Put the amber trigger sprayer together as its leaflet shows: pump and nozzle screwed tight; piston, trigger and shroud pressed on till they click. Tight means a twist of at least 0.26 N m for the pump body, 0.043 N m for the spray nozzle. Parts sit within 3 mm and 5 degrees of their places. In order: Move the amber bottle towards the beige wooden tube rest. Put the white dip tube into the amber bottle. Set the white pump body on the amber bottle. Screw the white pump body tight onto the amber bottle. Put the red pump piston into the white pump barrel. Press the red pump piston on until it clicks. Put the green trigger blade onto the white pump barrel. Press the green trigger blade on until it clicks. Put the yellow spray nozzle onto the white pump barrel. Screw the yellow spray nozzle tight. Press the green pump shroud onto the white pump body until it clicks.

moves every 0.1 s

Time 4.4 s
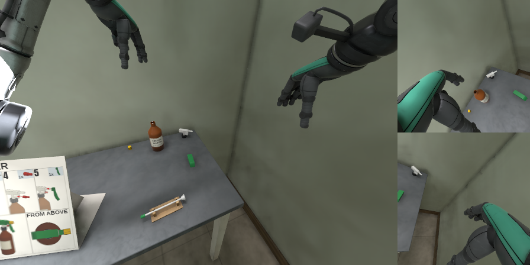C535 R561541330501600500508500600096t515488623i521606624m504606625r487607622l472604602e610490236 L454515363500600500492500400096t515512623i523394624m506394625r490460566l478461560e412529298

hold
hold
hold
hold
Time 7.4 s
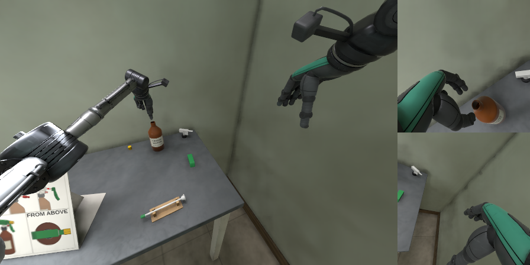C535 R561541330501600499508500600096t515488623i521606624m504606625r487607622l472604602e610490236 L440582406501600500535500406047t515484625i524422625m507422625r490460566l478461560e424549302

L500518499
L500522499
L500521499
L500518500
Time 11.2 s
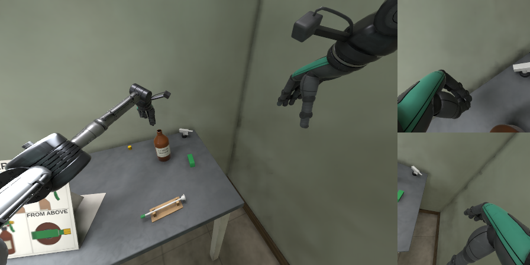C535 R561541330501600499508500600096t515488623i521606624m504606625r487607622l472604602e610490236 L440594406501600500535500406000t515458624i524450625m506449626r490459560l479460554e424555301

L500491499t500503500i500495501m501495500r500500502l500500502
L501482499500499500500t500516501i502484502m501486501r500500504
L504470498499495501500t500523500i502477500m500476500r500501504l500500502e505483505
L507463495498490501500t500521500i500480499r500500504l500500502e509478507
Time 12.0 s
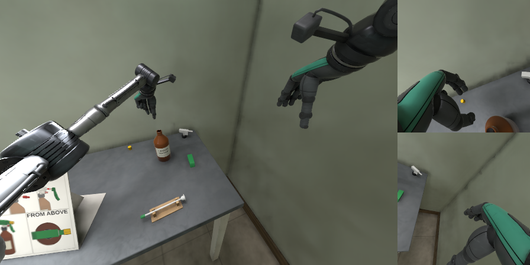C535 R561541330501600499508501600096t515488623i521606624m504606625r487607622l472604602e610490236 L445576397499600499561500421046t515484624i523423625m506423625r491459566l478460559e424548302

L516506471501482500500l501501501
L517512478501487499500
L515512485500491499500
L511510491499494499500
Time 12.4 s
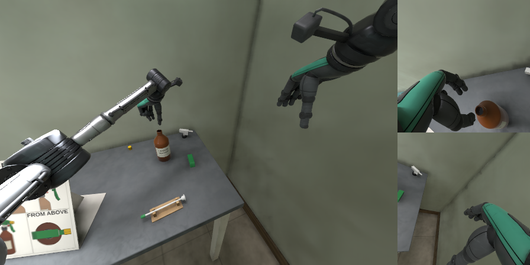C535 R561541330501600499508501600096t515488623i521606624m504606625r487607622l472604602e610490236 L452579387500600502576501435046t515484624i523423625m506423625r491459566l479461560e424553301

L506506496
hold
hold
hold
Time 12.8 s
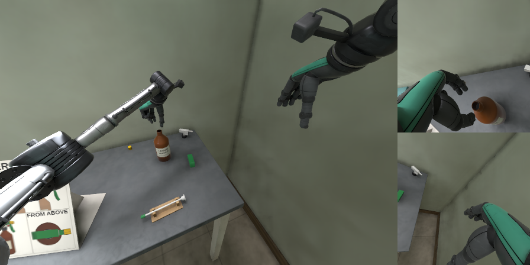C535 R561541330501600499508500600096t515488623i521606624m504606625r487607622l472604602e610490236 L453581386500600501577500437046t515484624i523423625m506423625r491459566l479461560e425554301

L500505499
L500511500
L500518500
L500520500
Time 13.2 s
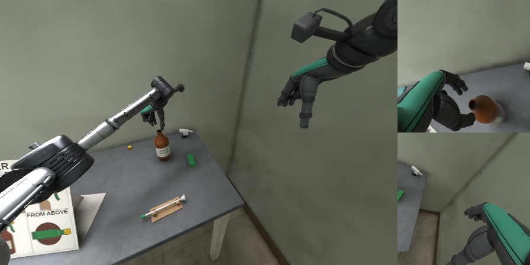C535 R561541330501600499508500600096t515488623i521606624m504606625r487607622l472604602e610490236 L453586386500600500577500437046t515484624i523423625m506423625r491459566l479461560e425556301

L500521500
L499517500
L500514499e497503498
L500509499
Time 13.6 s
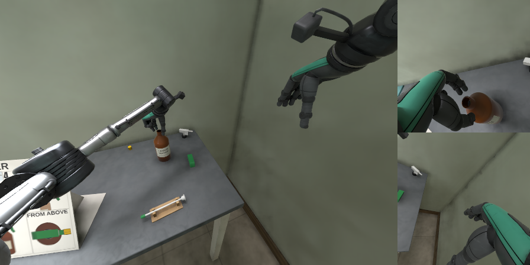C535 R561541330501600499508500600096t515488623i521606624m504606625r487607622l472604602e610490236 L453593386500600500577500437046t515484624i523423625m506423625r491459566l479461560e425559300

L500504500
hold
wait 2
Lt500495500i500505500m500505500
hold
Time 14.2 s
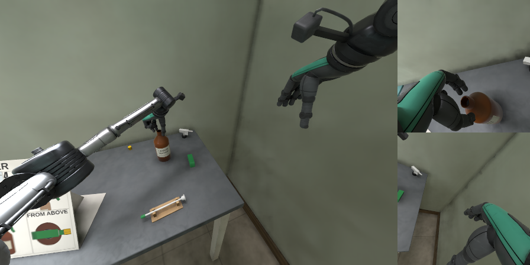C535 R561541330501600499508500600096t515488623i521606624m504606625r487607622l472604602e610490236 L453594386500600500577500437044t515483625i523424625m506424625r491459566l479461560e424559300

Lt500495500i500505500m500505500
Lt500495500i500505500m500505500
Lt500496500i500505500m500505500
Lt500495500i500505500m500505500
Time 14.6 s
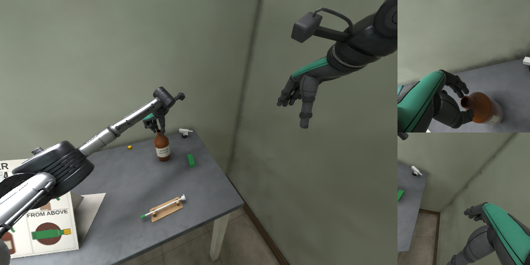C535 R561541330501600499508500600096t515488623i521606624m504606625r487607622l472604602e610490236 L453594386500600500577500437030t515477625i523431625m506431625r491459566l479461560e424559300

Lt500495500i500505500m500505500
Lt500495500i500505500m500505500
Lt500495500i500505500m500505500
Lt500500499i500505500m500505500
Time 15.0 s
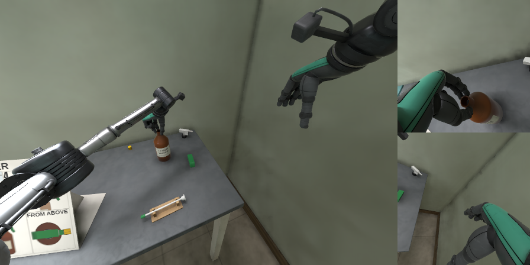C535 R561541330501600499508500600096t515488623i521606624m504606625r487607622l472604602e610490236 L453594386500600500577500437021t515472625i523437626m506437626r491459566l479461560e424559300

Lt500495499i500502499m500502499
Lt501486496i499505498m500504497r499500498l500500498
Lt502477493i499508497m500507496r499500497
Lt503476492i498511497m500510496l501500497
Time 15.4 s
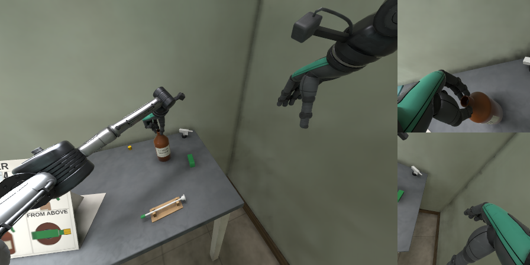C535 R561541330501600499508501600096t515488623i521606624m504606625r487607622l472604602e610490236 L453594386500600500577500437018t515470624i524437625m506438625r490459564l479461558e424559300

Li498512496r500500497
Lt502482494i498511496m499509496r500500497l501500497
Lt502485496i499509497m499507497r500500497
Lr500500497l500500498
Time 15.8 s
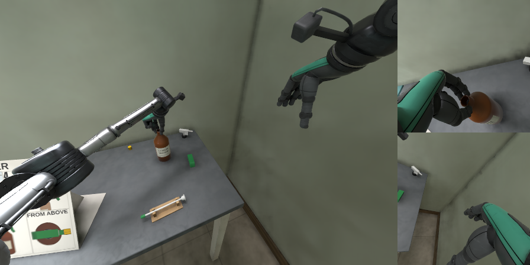C535 R561541330501600499508500600096t515488623i521606624m504606625r487607622l472604602e610490236 L453594386500600500577500437017t515470624i524437625m506439625r490460561l479461555e424559300

Lr500499497l500500498
L500494500l500500498
L500484500
L503469497500502500500m500506498r500499498l500499499
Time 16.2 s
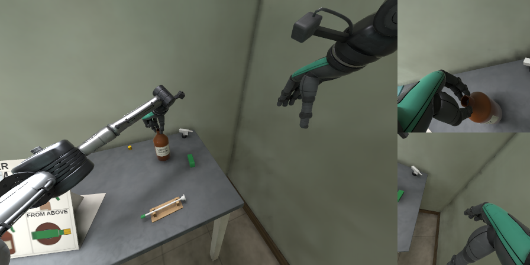C535 R561541330501600499508501600096t515488623i521606624m504606625r487607622l472604602e610490236 L453591386500600500577500437017t515470624i524437625m506439625r490459558l479461553e424558300

L508456493500504501500
L519458483501511502500t503482494i498510497m500507497l500499499
L535474471501520504500t503480493i498511496m500508496r500499499l500499499
L543491464501527505500t503477492i498512496m500509496l500499499e487505495
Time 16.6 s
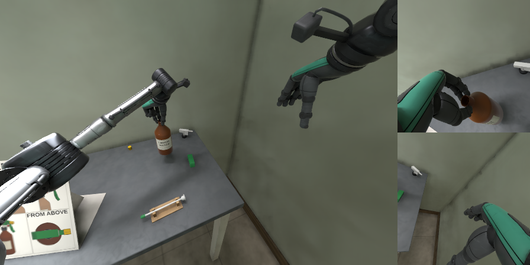C535 R561541330501600499508501600096t515488623i521606624m504606625r487607622l472604602e610490236 L461577380497600502567503425017t515470624i524437625m506439625r490458557l478459551e422555300

L545499465501530505500t503478492
L542504469501531504500m499509496
L540506472501531503500
L537506475501531502500
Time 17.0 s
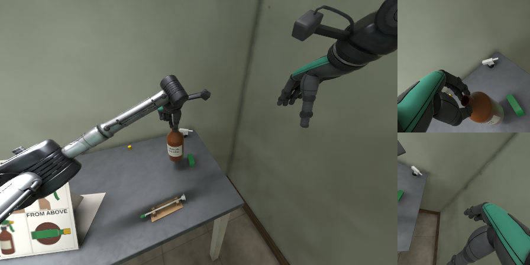C535 R561541329501600499508501600096t515488623i521606624m504606625r487607622l472604602e610490236 L478577366493599507529509405016t515469624i525437625m506439625r490458556l478459551e418557298

L535506477500531501500
L533507480499530500500e493503495
L531507481498530500500t503479493i497514495
L529506482497531499500
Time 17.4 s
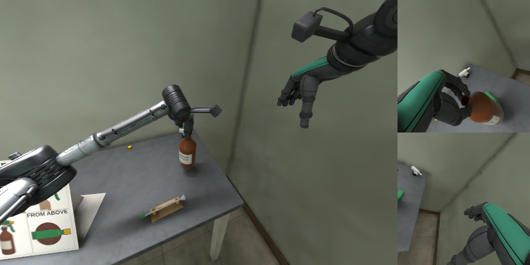C535 R561541330501600500508500600096t515488623i521606624m504606625r487607622l472604602e610490236 L492580358494599509487508401016t515469624i524437625m506439625r490458556l478459551e416559296

L528506483496531499500
L526504484496530498500
L525504485495528498500
L522508487495525498500
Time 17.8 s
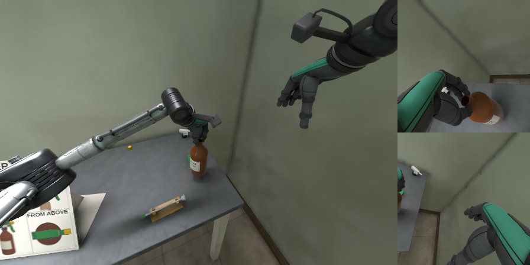C535 R561541330501600499508501600096t515488623i521606624m504606625r487607622l472604602e610490236 L503582351498600505447503415016t515469624i524437625m506440625r490458556l478459551e416561296

L518514490496520498500
L512519493497514498500
L505519496498507499500
L501513499
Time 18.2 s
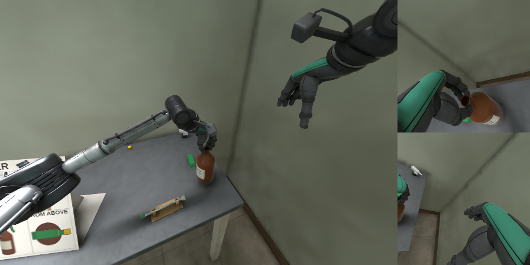C535 R561541330501600499508500600096t515488623i521606624m504606625r487607622l472604602e610490236 L508589347500600501430501428016t515469624i524437625m506440625r490458556l478459551e417564295

L500506500
hold
hold
hold
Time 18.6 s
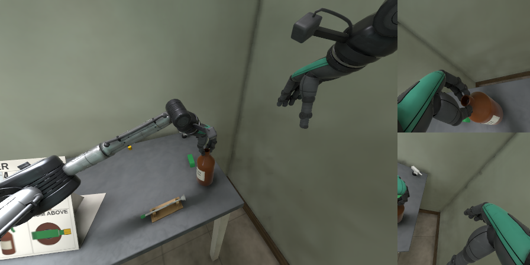C535 R561541330501600499508500600096t515488623i521606624m504606625r487607622l472604602e610490236 L508590347500600501430501428016t515469624i524437625m506440625r490458556l478459551e417565294

L500500501499500500500
L501501502498500501500
L501502502498500502500
L501503501
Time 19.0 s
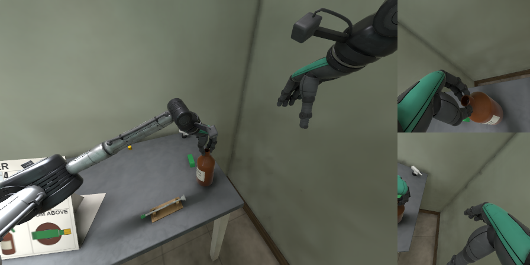C535 R561541330501600499508500600096t515488623i521606624m504606625r487607622l472604602e610490236 L508591348499600498430498428016t515469624i524437625m506440625r490458556l478459551e418565295

L500503500
L500503499
L500502499
L500503500
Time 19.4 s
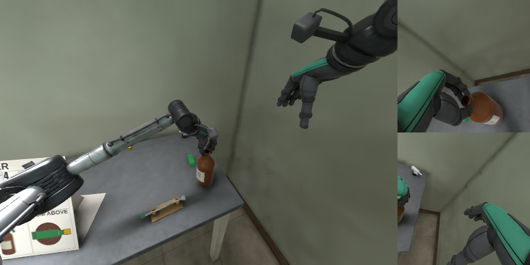C535 R561541330501600499508500600096t515488623i521606624m504606625r487607622l472604602e610490236 L509592348499600498430498428016t515469624i524437625m506440625r490458556l478459551e418565295

L500503500
L500503500m500508497
hold
L500500500
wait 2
L500500500
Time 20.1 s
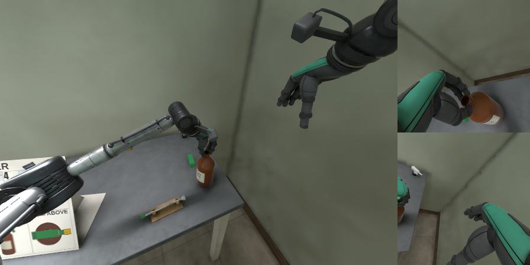C535 R561541330501600499508500600096t515488623i521606624m504606625r487607622l472604602e610490236 L509594348499600498430498428016t515469624i524437625m506440625r490458556l478459551e418566295

L500502500
L500503500
L500499500
L500499500
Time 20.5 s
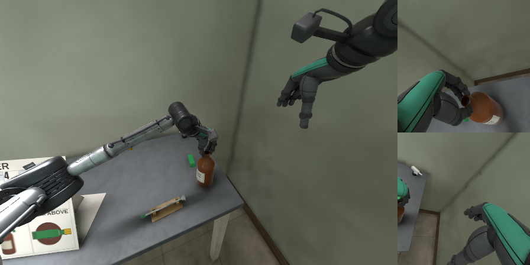C535 R561541330501600500508500600096t515488623i521606624m504606625r487607622l472604602e610490236 L509594348499600498430498428016t515470624i524437625m506440625r490458556l478459551e418566295

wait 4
Lt502483494i498512496m500506497
Lt501493498i499504499m500502499
Lt500501500i500499500m500499500
Lt500501500m500499500
Lt500501500i500498500m500498500
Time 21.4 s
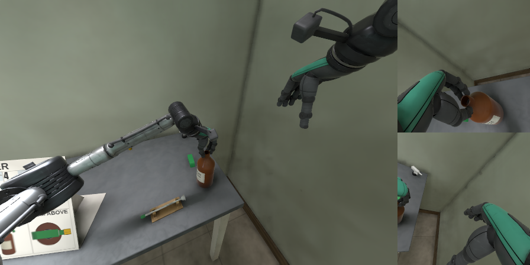C535 R561541330501600499508500600096t515488623i521606624m504606625r487607622l472604602e610490236 L509594348499600498430498428020t515472624i524436626m506438625r490458556l478459551e418566295

Lt500501500i500498500m500498500
Lt500504500i500495500m500494500r500500501l500500501
Lt500510500i500490500m500489500r500500503l500500503
Lm500489500r500501503l500501503
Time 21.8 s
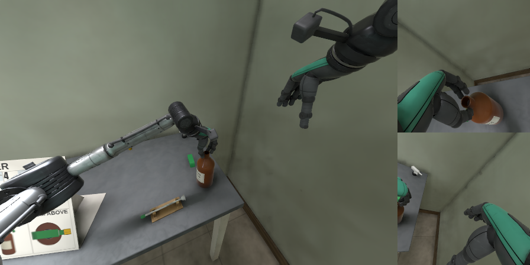C535 R561541330501600499508500600096t515488623i521606624m504606625r487607622l472604602e610490236 L509594348499600498430498428031t515477624i524430626m506431625r490458557l478459552e418566295

Lr500502506l501502505
Ll501501503
Lr500500504l500500503
Lr500500502l500500502
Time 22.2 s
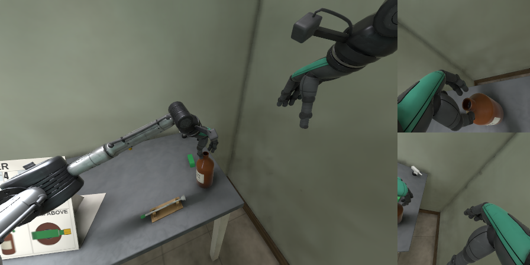C535 R561541330501600499508500600096t515488623i521606624m504606625r487607622l472604602e610490236 L509594348499600498430498428043t515482624i524425626m506424625r490459563l478460557e418566295

L500493500r500500502
L500486500
L500479500r500500501l501500501
L500478499499500500500
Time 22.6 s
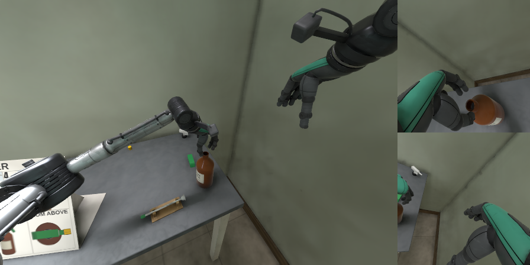C535 R561541330501600499508500600096t515488623i521606624m504606625r487607622l472604602e610490236 L509589348499600498430498428043t515482624i524425626m506424625r490459565l479460558e419564296

L500480500
L500486500
L500492500l500501501
hold
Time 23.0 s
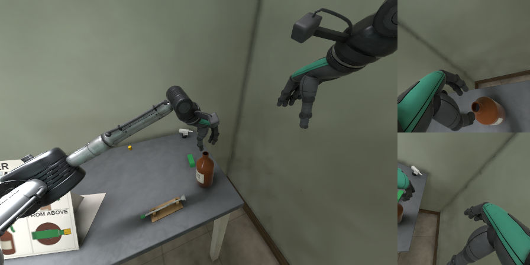C535 R561541330501600499508500600096t515488623i521606624m504606625r487607622l472604602e610490236 L509583348499600498430498428043t515482624i524425626m506424625r490459566l479461559e420562297

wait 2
Li499499500m500501500
Lt500506501i498492501m500510495
Lt500516501i496481501m499522482
Lt500524499i495477499m500528463
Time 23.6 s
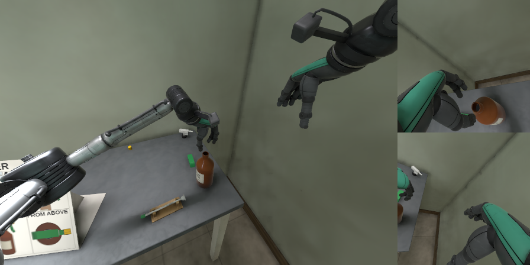C535 R561541330501600499508500600096t515488623i521606624m504606625r487607622l472604602e610490236 L509583348499600498430497428049t515489625i522414627m505437617r490460566l479461560e420562297

Lt500523498i494480497m501519459
Li495489497m501508475
Lm500502491
Lm500500495
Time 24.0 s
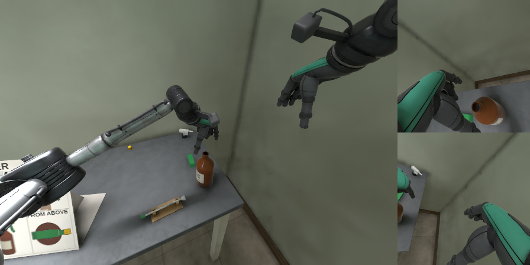C535 R561541330501600499508500600096t515488623i521606624m504606625r487607622l472604602e610490236 L509583348499600498430497428071t515512623i515395624m506457578r490460566l479461560e420562297

Lm500500496
hold
hold
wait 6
L502494493499498502500t500495501i500504501
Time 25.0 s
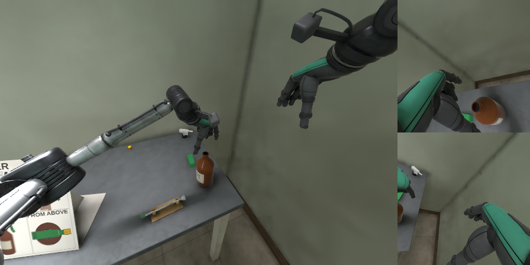C535 R561541330501600499508500600096t515488623i521606624m504606625r487607622l472604602e610490236 L509583348499600498430497428072t515512623i515395624m506457575r490460566l479461560e420562297

L504487485497495505500t500489501i500513502
L507479474494491509500t500485501i500517502
L507474466492487511500t500487500i500514500
L504472460491484512500t500488500i500511500e523475513
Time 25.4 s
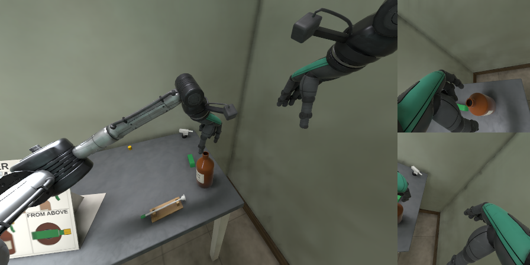C535 R561541330501600499508501600096t515488623i521606624m504606625r487607622l472604602e610490236 L510576338489599490440485421047t515497624i515412626m506457575r490460566l479461560e425556301

L497475458491481513500t500487500i500511500e515466511
L486487463492478511500t500487500i500512500e501466506
L475501471494475508500t500489500i500512500e485472499
L466518481497474506500t500491500i500505500e474479494
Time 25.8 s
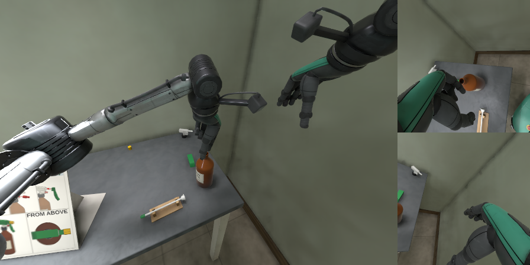C535 R561541330501600499508501600096t515488623i521606624m504606625r487607622l472604602e609490236 L505570323481595475469470410025t515481624i515426625m506457574r490460566l479461560e426544303

L462531489500474504500t500499500i500504500e468481490
L464543496503475504500t500498500e470484489
L469547501507476504500t500498499i500504499e479491491
L475550503510477506500t501490498i501511498m500500498r500500498l500499498e492504496
